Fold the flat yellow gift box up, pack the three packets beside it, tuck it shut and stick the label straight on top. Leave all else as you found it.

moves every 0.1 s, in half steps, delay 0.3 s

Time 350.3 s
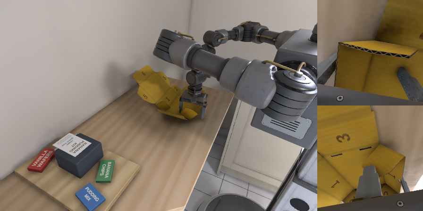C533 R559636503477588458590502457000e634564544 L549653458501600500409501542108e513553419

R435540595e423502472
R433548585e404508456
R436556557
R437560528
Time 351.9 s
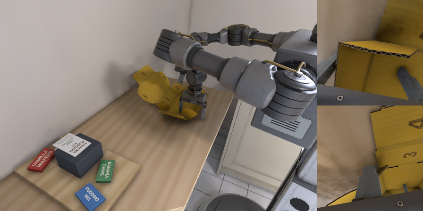C533 R538643522473585455589505455000e615567536 L549653458501600500409501542108e513553419

R486504436
R479516441 L500510498497500495492
R474526455 L496510501
R471530466 L497508505496500493490
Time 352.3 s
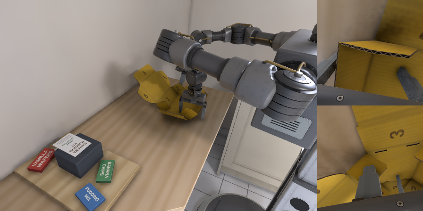C533 R537640509473585455589505455000e617568537 L549653458501600500409501542108e512553419

R474528478 L496506507495500487500
R478522487 L496502507491502480487
R484516496 L491506506
R489510499 L493510506498502492487
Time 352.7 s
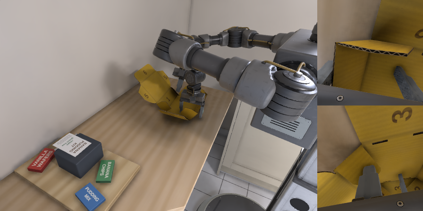C533 R532645501473585454589504456000e611572533 L547653458503600498409504541094e512553419

R506490507 L489514507502500501500
R523466517 L493514506500500502488
R543444532509500494500 L489514507501502504500
R554434544521498486540e525426518 L493514506500502502500
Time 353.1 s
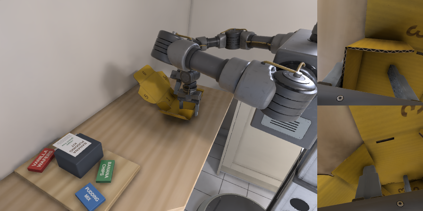C533 R531645501473585454589504456000e610573532 L545653460506600498409506541063e511553418

R558434549533496477540e503402503 L491512506502502501500
R551442547542496469540e471386476 L493512504
R522468523541496465540e437398448 L494512501499500496500
R495490497535498468540e413420423
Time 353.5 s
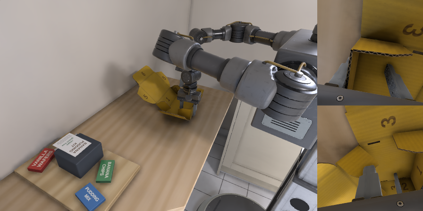C533 R541634508480592466590503457007e615559536 L544653461502600499409503542057e512553418

R481506480528498472540e408448414
R478508479523498478540e419462415
R487508489515500486540
R493504498507500494531
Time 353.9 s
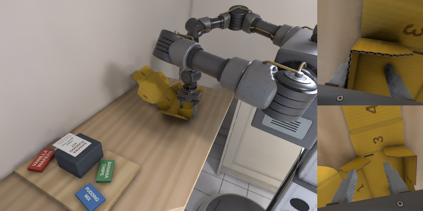C533 R543629509501599490591495458065e600542523 L544653461503600499409503542057e512553418

hold
hold
R497502503
hold
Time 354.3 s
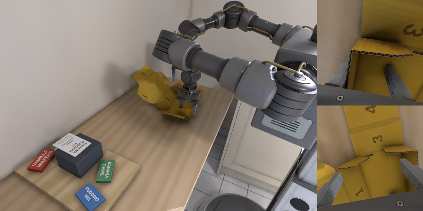C533 R542630507508600497590492458110e594540515 L544653461503600499409503542057e512553418

R497510503
R497526505500498500500
R497534505
R500526502
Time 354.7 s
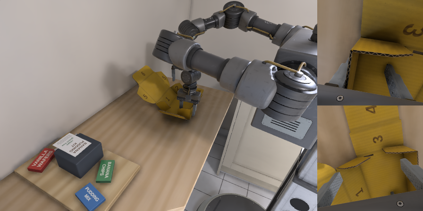C533 R541630507508600497590492458110e594540515 L544653461503600499409503542057e512553418

R506512499
R515504492
R522502490
R526502489
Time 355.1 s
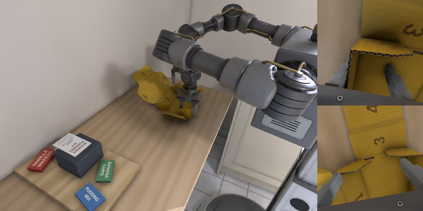C533 R542635507507600497591492459110e594543516 L544653461503600499409503542057e512553418

R528504489
R528506487
R528508487
R526512489
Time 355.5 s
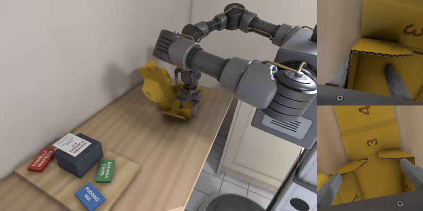C533 R547635505507600497591493459110e598542520 L544653461503600499409503542057e512553418

R526514489
R524518490
R521520493498498500500
R510520498501498506500
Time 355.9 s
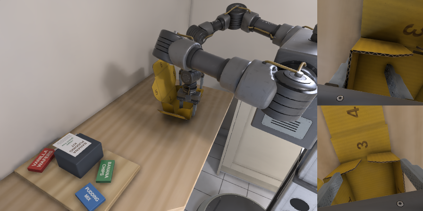C533 R553636502507600497591493459110e601543524 L544653461503600499409503542057e512553418

R502522500505500511500
R498522500506500515500
R497522503505500511492
R493520504
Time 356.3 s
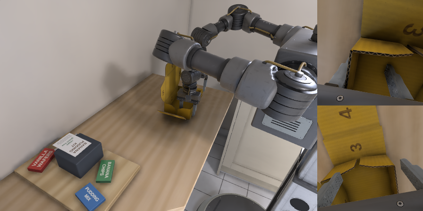C533 R556638501501600500591499459109e605544527 L544653461503600499409503542057e512553418

R491516504500500498500 L496502501497500497503
L496480501
L499448502e498454490
R500512502e492500494 L501412504500498498500
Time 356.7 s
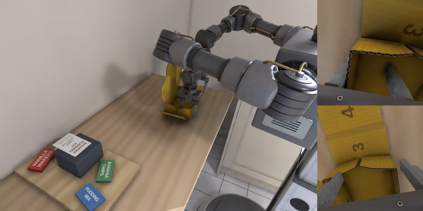C533 R556640501494600503591507459101e606546528 L544653461503600499409503542058e512553418

R500512502 L497400497500506502500
L485412483500520506500
L469434469501536510500
L458452457501552514500
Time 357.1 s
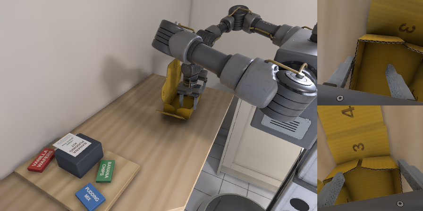C533 R555640501493600503591508459102e606545528 L543638461503600499410503543061e512541416

L452466448500562516500
L451474446501566518500e489452457
L449476447499566521500
L447478445497564521500
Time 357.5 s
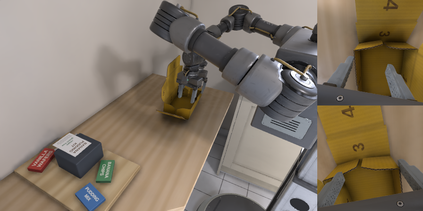C533 R555640501493600503591508459101e606545528 L536627452493600501429495570061e510529408

L443484446496562524500
L439492445494560526500
L434498444493560529500
L432504445491558531500e484494463
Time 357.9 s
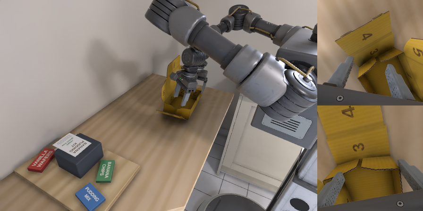C533 R555640501493600503591508459101e606545528 L526622440479598506470487595061e507521398

L430510443492558535500e481504466
L430516443490556535500e475520467
L439536454491548531500e470542479
L458566473493532522500
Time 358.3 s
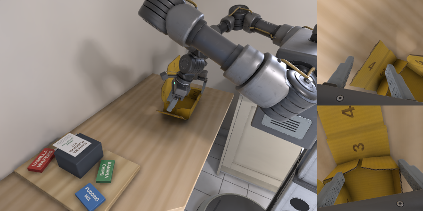C533 R555640501493600503591508459102e606545528 L512622428462591514515491598061e503520390

L482580492497518511500
L495568505
L500546506
L499522504
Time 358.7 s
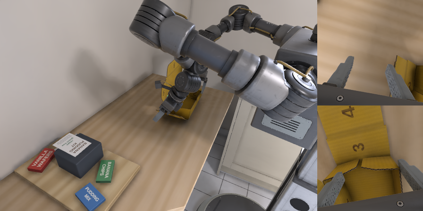C533 R555640501493600503591508459101e606545528 L504633421452585521540500592061e497533389

hold
hold
R499510502497500497496 L498498515
R497510503 L499492529
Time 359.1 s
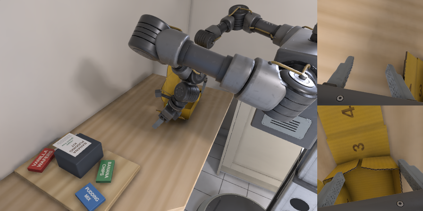C533 R555640501493600503591508459101e606545528 L504639422452585522541500591061e496539391

L510470547
R499510502 L521448559
L526444563
L529452565
L529464567e542464543
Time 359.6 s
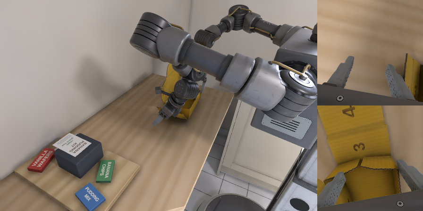C533 R554640501493600503591508459097e606545528 L505635429452585522541500591061e500533395

L530472571e554460550
L530484571e559466555
L530494569e550484551
L526510562e536506546
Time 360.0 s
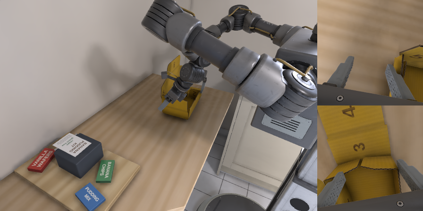C533 R554640502493600503591508459098e606545528 L511626442452585521541500591060e509525405

L521522552
L518534545
L514542538
L508550525502502500500
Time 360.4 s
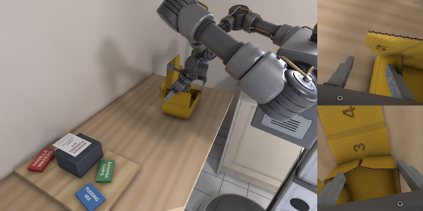C533 R554640502493600503591508459098e606545528 L517625455451585521540500591060e518525415

L502554510502502500492
L498552500
L497544497500500500473
L497538497
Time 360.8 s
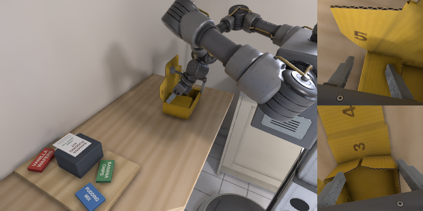C533 R554640501493600503591508459098e606545528 L520634461451585522541500591061e520533421

L497538495496500501500
L497542497485500506500
L498546500475500508495
L498534499
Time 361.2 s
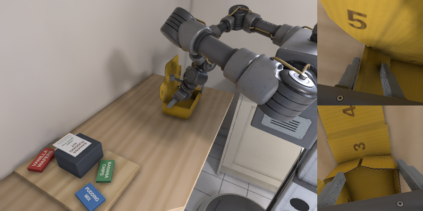C533 R554640502492600503591508459098e606545528 L520643461451584522541500591034e519540423

L497520497496500501490
L494510493505500497490e490500492
R500508500 L495508495511500495490
R500502500 L495508497511500495500
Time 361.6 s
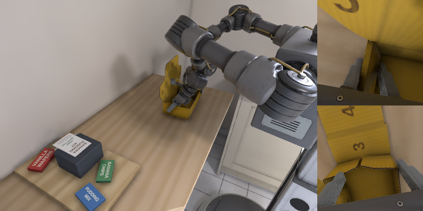C533 R554640502492600503591508459098e606545528 L520648461448584513541511591024e523545427

R500496502499500494508 L496508501509500494500
R500494502 L498508499505500497500
L498506499
L500506498
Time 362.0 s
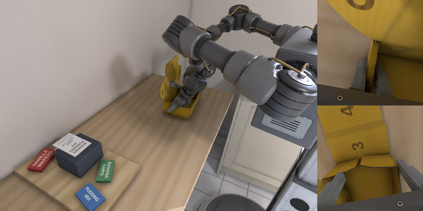C533 R555640502493600503591507459098e606544528 L519649460451584521541502591013e520545424

hold
R500500500500500500500 L500500500500500500500
hold
hold
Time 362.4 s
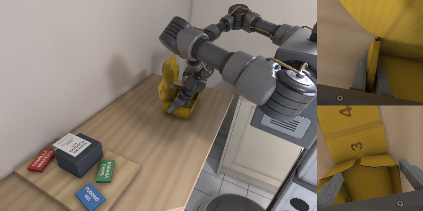C533 R555639502495600502591506459106e606544528 L519649461452585522541500591013e519545424

hold
L500500500500500502503
hold
L498504500500496502500
L498508500500496502484
